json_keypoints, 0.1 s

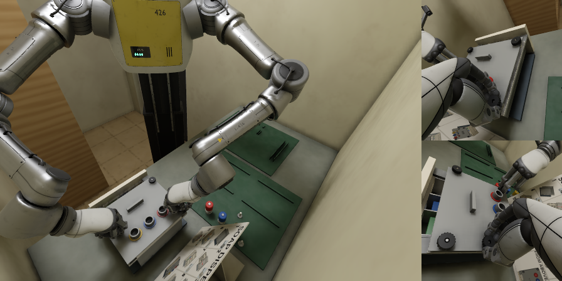R 628 -165 135, -1 -1 -100, -15 99 -1, 17, tips 16 34 134, 26 68 136, 6 68 135, -11 44 63. L 581 52 133, 1 1 -100, 16 99 1, 17, tips 16 -34 133, 26 -68 136, 6 -68 135, -11 -45 61. Base. Camera 924 49 752, -72 18 -67, 19 98 6
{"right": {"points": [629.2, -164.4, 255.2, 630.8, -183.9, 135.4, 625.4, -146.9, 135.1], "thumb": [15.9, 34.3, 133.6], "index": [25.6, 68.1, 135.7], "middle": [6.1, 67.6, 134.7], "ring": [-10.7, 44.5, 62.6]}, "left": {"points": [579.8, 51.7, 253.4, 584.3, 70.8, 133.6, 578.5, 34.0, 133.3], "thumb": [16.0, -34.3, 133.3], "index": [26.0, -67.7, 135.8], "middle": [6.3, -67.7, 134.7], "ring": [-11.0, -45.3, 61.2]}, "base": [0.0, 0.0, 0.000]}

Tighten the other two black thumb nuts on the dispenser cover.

{"right": {"points": [627.6, -165.6, 255.0, 624.5, -177.4, 135.0, 629.9, -155.3, 134.9], "thumb": [15.9, 48.0, 129.6], "index": [23.9, 58.0, 132.7], "middle": [6.0, 61.0, 132.0], "ring": [-10.6, 44.7, 61.6]}, "left": {"points": [582.1, 51.0, 253.7, 588.1, 61.2, 133.7, 576.3, 42.0, 133.6], "thumb": [15.7, -48.0, 128.8], "index": [23.9, -56.3, 132.2], "middle": [6.2, -61.7, 132.5], "ring": [-11.0, -45.6, 60.6]}, "base": [0.2, 0.1, 0.000]}
